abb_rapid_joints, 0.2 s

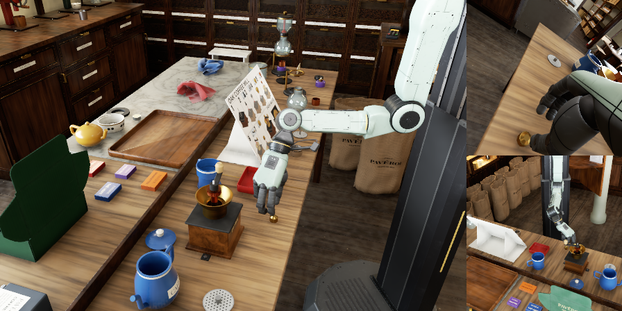R joints 12 -4 96 32 -74 -63, 495 27 70, 0 0 -100, 69 73 0, 36, tips 19 27 149, 31 81 149, 8 83 149, -13 49 72. Torso joints 837. Base. Camera 821 919 817, -19 -83 -52, -97 22 0
MoveAbsJ [12.2,-3.8,96.3,32.2,-74.1,-62.7], vmax, fine, tool0;
g_MoveTo 36.0;
Set_thumb [19.2,27.3,148.6];
Set_index [31.5,81.4,149.4];
Set_middle [7.6,83.4,149.4];
Set_ring [-13.3,49.5,72.4];
Set_torso [837.0];
Set_base [0.0,0.0,0.0];

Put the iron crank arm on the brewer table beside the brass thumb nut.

MoveAbsJ [9.4,-3.1,100.6,27.4,-72.5,-49.4], vmax, fine, tool0;
g_MoveTo 36.6;
Set_thumb [19.8,27.8,148.6];
Set_index [31.5,82.4,149.4];
Set_middle [7.5,83.6,150.0];
Set_ring [-13.3,48.1,78.3];
Set_base [-0.2,0.0,0.0];
